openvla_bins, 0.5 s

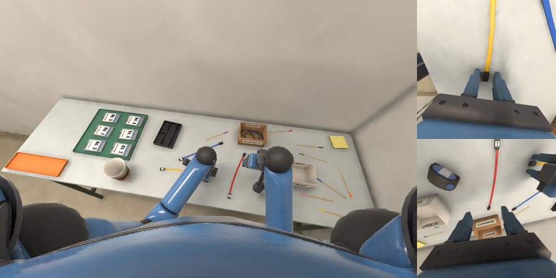R 182 105 682, -4 22 98, -98 -18 0, 64. L -8 179 803, 0 52 86, 37 -79 48, 30. Base. Camera 1596, 0 -51 -86

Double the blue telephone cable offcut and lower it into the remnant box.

195 100 123 142 144 113 190 128 124 123 129 129 128 82 128 128 128
